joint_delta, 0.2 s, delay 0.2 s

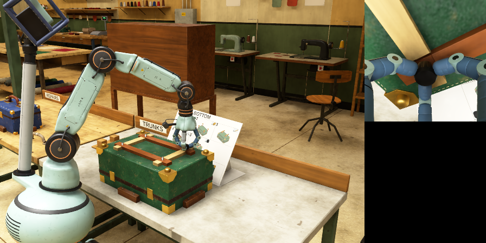R joints 41 14 97 8 62 -76, 356 -305 189, 0 0 -100, 85 52 0, 22, tips 0 -19 132, 17 9 132, -16 9 132. Torso joints 160. Base. Camera -726 -1255 774, 71 63 -31, 66 -75 -1

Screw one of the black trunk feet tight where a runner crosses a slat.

R500500500500500885485t500513491i479490484m519488484 B500500500
